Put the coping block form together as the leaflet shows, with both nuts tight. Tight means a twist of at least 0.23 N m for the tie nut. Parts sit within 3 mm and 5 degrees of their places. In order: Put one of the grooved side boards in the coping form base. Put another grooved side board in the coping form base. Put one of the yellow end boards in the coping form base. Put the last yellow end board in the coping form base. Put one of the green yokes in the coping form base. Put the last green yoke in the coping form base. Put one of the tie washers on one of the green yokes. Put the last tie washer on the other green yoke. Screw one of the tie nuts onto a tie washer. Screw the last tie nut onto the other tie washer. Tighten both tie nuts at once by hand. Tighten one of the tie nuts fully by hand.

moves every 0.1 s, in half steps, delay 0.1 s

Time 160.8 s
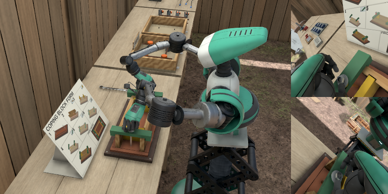C534 R504749637500600500600500493019t517524607i517570608m507543574r490540566l479539560e547694678 L487751553500600500555500583018t517476606i517430608m506456575r490460566l478461560e518680494

R502500497500504500500e501486498 Li501505500
R501498498500504500500i500495500e501488498 L500500500500504500500i501505500
R500498500500508500500i500495500e500494500 L500498500500508500500i501505500
R500500500500510500500t500501500i500495500e500496500 L500500500498510499500i500505500
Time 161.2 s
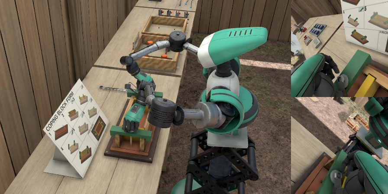C534 R504749637499600500600501490012t517528607i517565608m507543574r490540566l479539560e547692678 L487751553500600500558500582011t517472606i518435608m506456575r490460566l478461560e518680494

R500500500500514500500t500502500i500495500 L500500500498514499500t500504500i500505500
R500498500500522500500t500498500i501495500 L500498500500522500500i501505500
R500502500500538500500i501495500 L501502498501536498500t500503500i501505500
R498498499500554500500i500497500 L498500499500552500500i501505500
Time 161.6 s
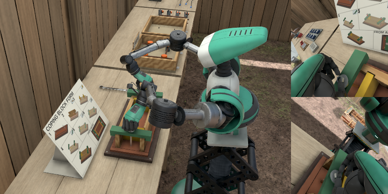C534 R504750637500600500598500479007t517529607i518560608m507543574r490540566l479539560e548692679 L487751553500600500567500574011t517474606i518441608m506457575r490460566l478461560e519680492

R498500499500576500500t500504498i500498498l500500499 L496500500500576500500i500501499l501500500
R497500501500596500500t501508497i501495496m500500497r500500497l500500497 L496500500501598498500t500497499i500502498m500500499l501500499e557520413
R496500502499606502500t501510497i501493496 L497502501501608498500t500494499i500505497m500500497r501500497l501500497
R496498502499608502500t501507497m500500497r500500497e578500556 L497500501500608500500t500492497i501507496e571538417
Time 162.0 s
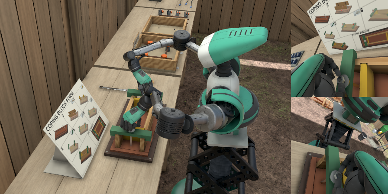C534 R503750637500600501573501431007t517530606i518559608m507543573r490540565l479539559e556694687 L487751553501600500596499529010t517475606i519443608m506456575r490460566l479461560e527682478

R499498502500606500500m500500497r500500497l501501497 L497500501500606500500t500493498m500500497r500500497l501500497
R499500502498602499500i502492495m500500497 L498502503501602498500t500494497i502509496m500500497r500500497l501500497
R501500503497594501500m500500497r500500497e576500536 L498502503501594498500t499495497m500500497r500500497
R502500501499588502500m500500497r500500497l500500498 L498502503501588498500m500500497r500500497l500500498e517514487
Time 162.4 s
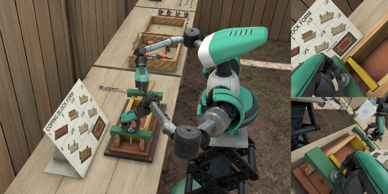C534 R502750637501600501503501400005t518531607i518559608m507544569r490540561l479540555e572694697 L487751553500600499588499453006t519470607i518442608m506456571r490460562l479461556e540690463

R502500501499584502500 L498502503501586498500m500500497r500500497l500500498
R503498499500584500500m500500497r500501497l500500498 L500502504501586498500
R504500500500586500500 L501502505502588497500m500500497r500499497l500499498
R503500499502586501500 L502502504502588497500
